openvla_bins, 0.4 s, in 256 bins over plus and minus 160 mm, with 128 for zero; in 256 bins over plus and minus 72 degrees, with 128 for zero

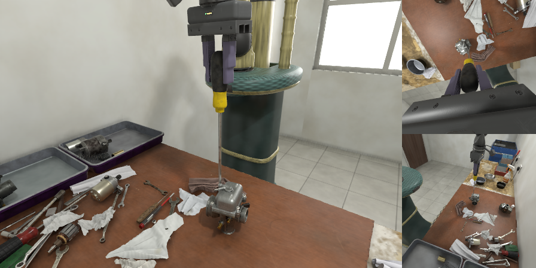R 35 -111 457, 5 92 39, -72 -23 65, 33. Camera 437, -3 -91 -41

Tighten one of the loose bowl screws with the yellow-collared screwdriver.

122 128 128 124 52 96 55
